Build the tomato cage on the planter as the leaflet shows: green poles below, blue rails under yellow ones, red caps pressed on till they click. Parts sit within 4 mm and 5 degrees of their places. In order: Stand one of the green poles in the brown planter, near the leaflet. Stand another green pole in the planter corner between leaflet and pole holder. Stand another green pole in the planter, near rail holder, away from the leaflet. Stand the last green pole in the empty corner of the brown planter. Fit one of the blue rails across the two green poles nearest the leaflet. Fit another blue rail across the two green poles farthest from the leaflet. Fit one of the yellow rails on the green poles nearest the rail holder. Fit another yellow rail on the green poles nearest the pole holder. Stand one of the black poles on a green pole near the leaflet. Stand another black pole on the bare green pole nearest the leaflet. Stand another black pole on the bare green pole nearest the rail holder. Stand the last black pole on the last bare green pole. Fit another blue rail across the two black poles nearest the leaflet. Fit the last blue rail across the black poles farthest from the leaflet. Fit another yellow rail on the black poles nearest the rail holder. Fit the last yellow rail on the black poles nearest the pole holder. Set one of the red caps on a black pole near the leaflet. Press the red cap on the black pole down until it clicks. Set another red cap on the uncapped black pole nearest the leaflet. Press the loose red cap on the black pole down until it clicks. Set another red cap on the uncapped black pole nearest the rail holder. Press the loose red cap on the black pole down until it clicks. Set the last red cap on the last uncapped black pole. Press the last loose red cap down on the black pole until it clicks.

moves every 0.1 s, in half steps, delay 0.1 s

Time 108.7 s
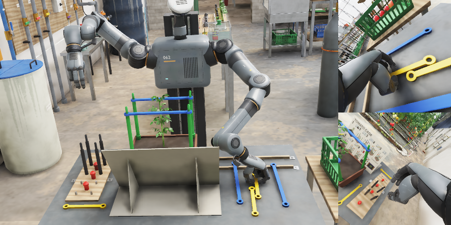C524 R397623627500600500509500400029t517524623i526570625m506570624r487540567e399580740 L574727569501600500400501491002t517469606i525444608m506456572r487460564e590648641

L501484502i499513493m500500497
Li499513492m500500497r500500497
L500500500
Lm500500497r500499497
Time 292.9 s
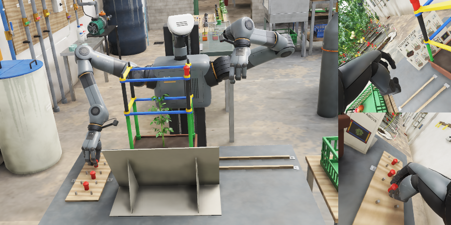C524 R401712610498600494470493405015t516530623i525561625m506562624r487540558e384615707 L559626599500600500527500596014t517475607i526432609m506457575r487460567e626615680

R504436499500494500500
R507422499499492498500t503518495r500502499
R510408497499490498500
R513402494499490498500
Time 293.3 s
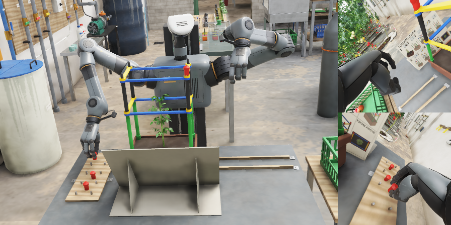C524 R402699609499600493474493404015t516530623i525561625m506562624r487542557e390606712 L559626599500600500527500596014t517475607i526432609m506457575r487460567e626615680

R516408494499490498500
R518416493499492498500
R521418491499492498500e548466520
R527410488499490498500e495514538
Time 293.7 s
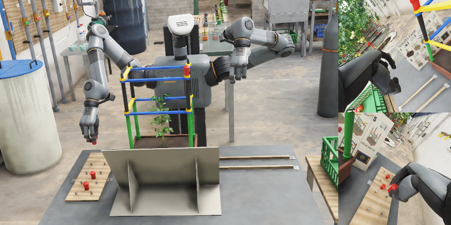C524 R405679608500600492482492402015t516530623i525561625m506562624r486543556e405590716 L559626599500600500527500596014t517475607i526432609m506457575r487460567e626615680

R532404489499488498500e456550541
R536404491500488497500t504521494i499486495m500492497e444562523
R540406488502488499500t505523492i499485494m500490496e452552501
R543404483500486500500t505526491i499484494
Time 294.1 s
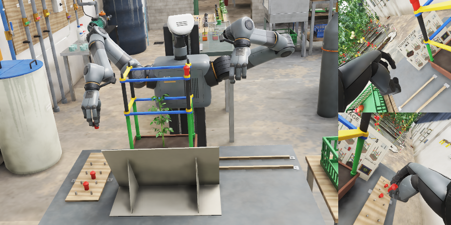C524 R412658606502599490489490401015t516530623i525561625m506562624r486543556e400598723 L559626600500600500527500596014t517475607i526432609m506457575r487460567e626615680

R543406483500488500500
R543406483499488498500i499484494
R540412483499488498500t504525491
R534426485500490500500
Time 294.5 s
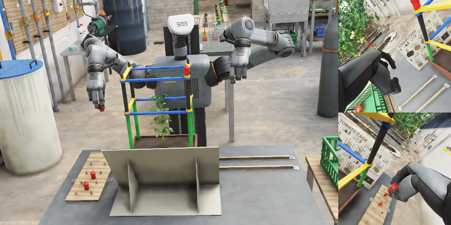C524 R421637602503599490499490401015t516530624i525560625m506562624r486543556e392605717 L559626599500600500527500596014t517475607i526432609m506457575r487460567e626615680

R528434487499492498500e447580398
R528430487499492498500e454598369
R534418485499490498500e483576351
R547408482500488500500e515528358
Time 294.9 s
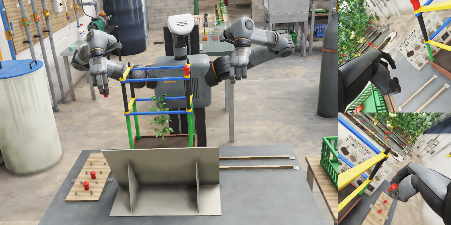C524 R428621599505599489505489401015t516530623i525561625m506562624r486543556e381621696 L559626600500600500527500596014t517475607i526432609m506457575r487460567e626615680

R551404484498488501500
R550404485498488501500
R547408485499490498500
R544420484499490498500
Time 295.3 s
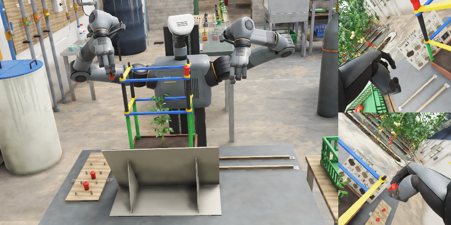C524 R438600596506599489514488402015t516530623i525561625m506562624r486543556e387622669 L559626599500600500526500596014t517475607i526432609m506457575r487460567e626615680

R541442484497490500500e539462460
R532474489e518472490
R515512496499498498500e493494514
R500528500e484510518
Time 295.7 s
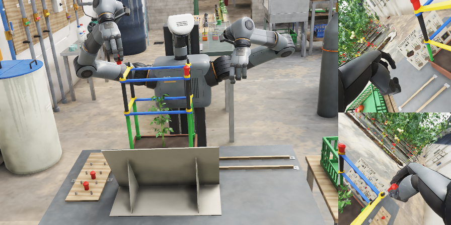C524 R447588592507599489520487403015t516530623i525561625m506562624r486543556e395614659 L559626599500600500527500596014t517475607i526432609m506457575r487460567e626615680

R496518501
hold
Ri499483493
hold
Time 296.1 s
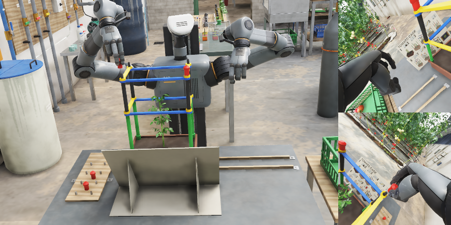C524 R447592592508599488520487403015t516530623i525561625m506562624r486543556e393616661 L559626599500600500527500596014t517475607i526432609m506457575r487460567e626615680

hold
hold
hold
R502510499497500500500
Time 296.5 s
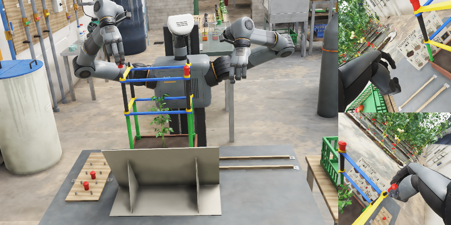C524 R447592593508599488520487403014t516530623i525560625m506562624r486543556e393616661 L559626599500600500527500596014t517475607i526432609m506457575r487460567e626615680

R503520500496500498500
R503522500
R500518500
R500516500
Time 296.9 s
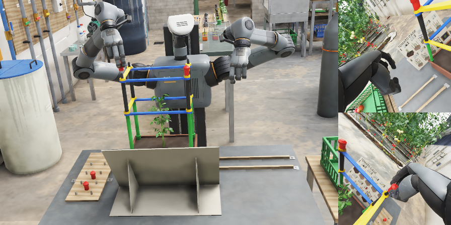C524 R447595592509599487520485403014t516530623i525560625m506562624r486543556e391618663 L559626599500600500527500596014t517475607i526432609m506457575r487460567e626615680

R500514500
R500512500
R500510500
R500510500
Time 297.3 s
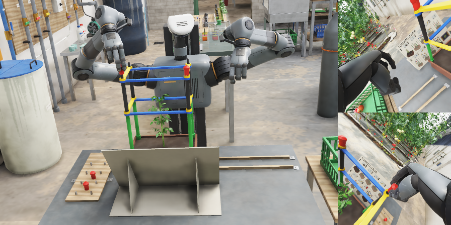C524 R447598592509599487520485403014t516530623i525560625m506562624r486543556e390619664 L559626599500600500527500596014t517475607i526432609m506457575r487460567e626615680

R500510500
hold
hold
hold
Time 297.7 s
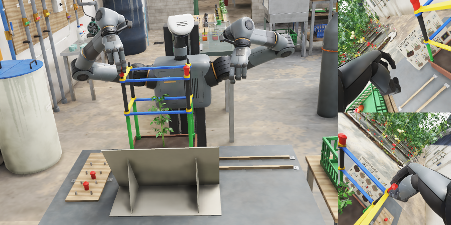C524 R447600592509599486520485403014t516530623i525560625m506562624r486543556e389620665 L559626599500600500527500596014t517475607i526432609m506457575r487460567e626615680

R500506500t502513497i499491497m500495498
R500512500t501500500i500499500m500499500
R498510501t500499500i500501500m500501500
Rt500499500i500502500m500502500
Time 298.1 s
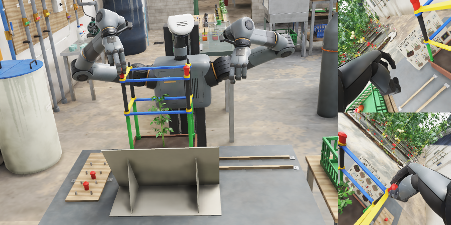C524 R447601592509599486520485403017t516528624i525561625m506562625r486543556e389621666 L559626599500600500527500596014t517475607i526432609m506457575r487460567e626615680

R501500502t500499500i500502500m500503500
R502494499t500498500i500503500m500503500
R500476500t500495500i501507500m500506500r500498504
R500462500t500497500m500504500r500497506
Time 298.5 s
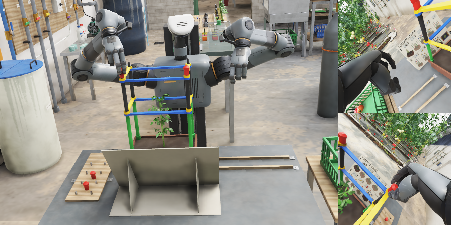C524 R447600592509599487520485403022t516526624i525564625m506565625r486543556e389621666 L559626599500600500527500596014t517475607i526432609m506457575r487460567e626615680

R501472502i500504500r500498507
Ri500501499r500499506
Rr500500504
Rr500500503
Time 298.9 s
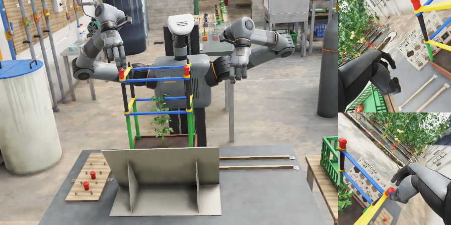C524 R447596592509599487520485403029t516524624i526569625m506569625r487540564e391618663 L559626599500600500527500596014t517475607i526432609m506457575r487460567e626615680

Rt501505500i500497500m500497500
R502498499t501506500i500496500m500495500
R500500497t500506500m500495500
R499500498t500505500i500496500m500495500
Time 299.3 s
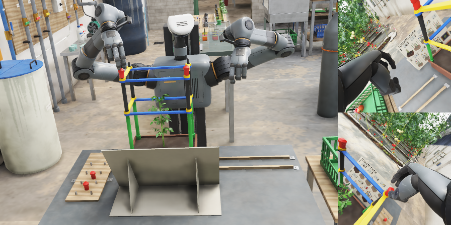C524 R447596592509599487520485403021t517528624i525566624m506565625r487540566e391618663 L559626599500600500527500596014t517475607i526432609m506457575r487460567e626615680

Rt500505500i500496500m500495500
Rt500505500i500496500m500495500
Rt500505500i500496500m500495500
Rt500505500i500496500m500495500
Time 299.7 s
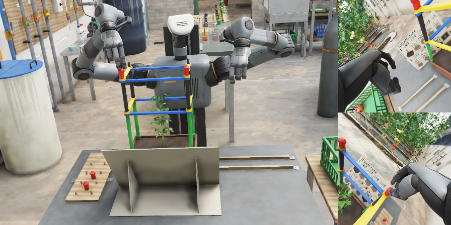C524 R447596592509599487520485403010t517534624i525562624m506559625r487540567e391618663 L559626599500600500527500596014t517475607i526432609m506457575r487460567e626615680

Rt500505500i500496500m500495500
Rt500506500i500496500m500495500
Ri500495500m500495500
Ri500495500
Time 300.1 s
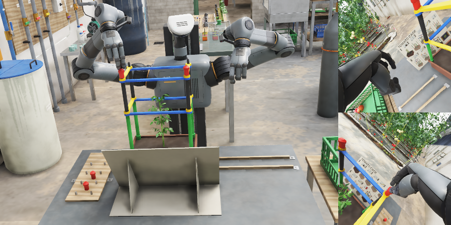C524 R447596592509599487520485403000t517540624i524557625m506553625r487540567e391618663 L559626599500600500527500596014t517475607i526432609m506457575r487460567e626615680

Ri500495500
R500502500t501508497i500497499m500496498
Rt502516494i500494497m500493496r500500498
R500502500t503527488i499489494m500488493r500500497
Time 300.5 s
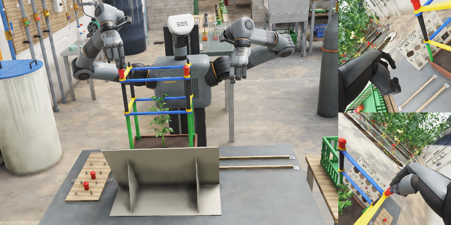C524 R447596592509599486520485403000t517542624i524554625m506551624r487540566e391618663 L559626599500600500527500596014t517475607i526432609m506457575r487460567e626615680

R500502500t502520492i499491496m500491495
R500504500t502514495i499494498m500494497r500500497
R500508500t501507498i500496499m500497499r500501498
R500516500t501505498i500497499m500498499
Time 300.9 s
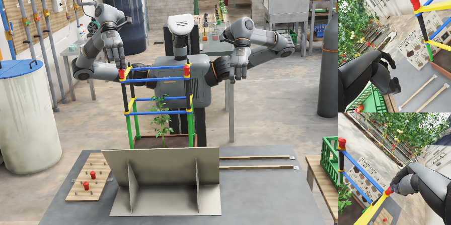C524 R447596592509599486520485403000t517545623i524554625m506549624r487540563e391619663 L559626600500600500527500596014t517475607i526432609m506457575r487460567e626615680

R500524497
R501530494m500498500r500500501
R501534492
R500538490
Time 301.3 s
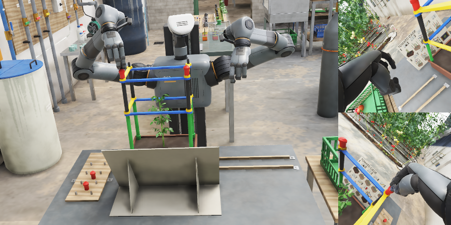C524 R447597593509598485520483403000t517544623i524555625m506549623r487541562e390619664 L559626600500600500527500596014t517475607i526432609m506457575r487460567e626615680

R498540488
hold
hold
R498516488t500503499i500499499m500500501r500500501
R494496487506498501500t500492501i501507500m500510502r500499502
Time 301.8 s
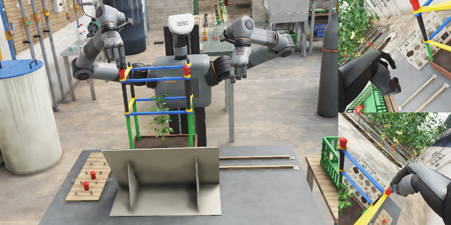C524 R447597593509598484520482404000t517544623i524555625m506550623r487541563e390620665 L559626600500600500527500596014t517475607i526432609m506457575r487460567e626615680

R473492489503492500500t500480501i501513500m500521502r500499503
R446500498501486502500t500477501i502516501m500518501r500499503
R429526504501480502500t500482500i501513500m500515500r500500502e468518549
R420554504501478502500m500508500e461526566
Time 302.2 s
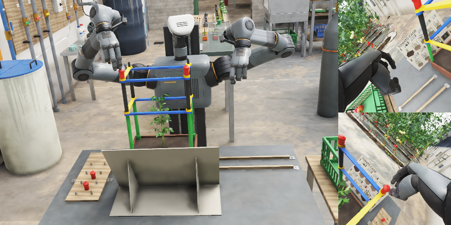C524 R442596591509599487525486404021t517529624i525566625m506566625r487540566e389620665 L559626599500600500526500596014t517475607i526432609m506457575r487460567e626615680

R420568501501476502500
R425572500503476500500
R428572500503478500500
R432576502501478502500
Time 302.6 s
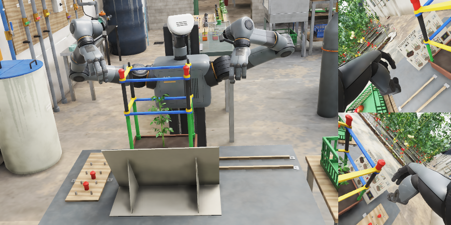C524 R424610592510599490542487410037t517520624i526573624m506574625r487540567e382625679 L559626599500600500527500596014t517475607i526432609m506457575r487460567e626615680

R439582501500476503500
R443588500503476503500
R450592499503476503500
R457594499501478502500
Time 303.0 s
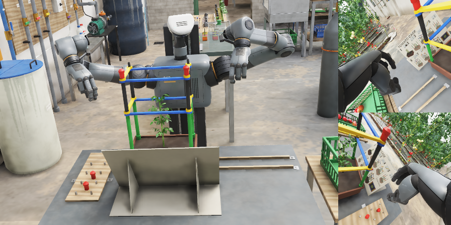C524 R411628592509599492557488419038t517520624i526574624m506574625r487540567e380627690 L559626600500600500527500596014t517475607i526432609m506457575r487460567e626615680

R464598501501478502500
R471600503500476503500e497510513
R478602502500476503500e497516505
R483604501500476503500e495528497
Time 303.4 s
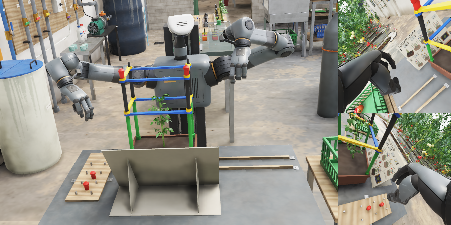C524 R402649592509599494570490430038t517520624i526574624m506574625r487540567e379630695 L559626600500600500527500596014t517475607i526432609m506457575r487460567e626615680

R490604500500476503500
R496604501500478503500
R498604501500478503500
R500602500500476503500
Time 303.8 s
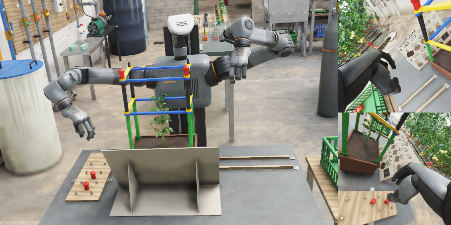C524 R400672592507600495582491443038t517520624i526574624m506574625r487540567e378637693 L559626599500600500527500596014t517475607i526432609m506457575r487460567e626615680

R500602500500476503500
R500598500500478503500e503546479
R501588502500482503500
R501576502500484503500
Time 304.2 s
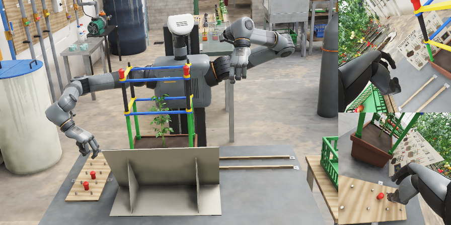C524 R400694592506600497591493458038t517520624i526574624m506574625r487540567e378649689 L559626599500600500527500596014t517475607i526432609m506457575r487460567e626615680

R500560500500486503500
R500544500500492500500
R502524499500496500500
R500508500
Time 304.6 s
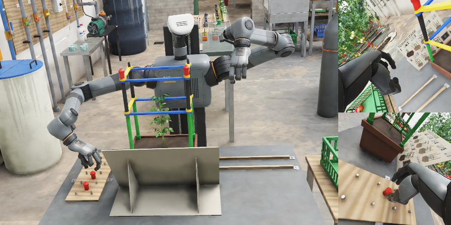C524 R400708592505600497594494467038t517520624i526574624m506574625r487540567e379656686 L559626599500600500527500596014t517475607i526432609m506457575r487460567e626615680

hold
hold
hold
R500520500t500504500i500498500m500497500
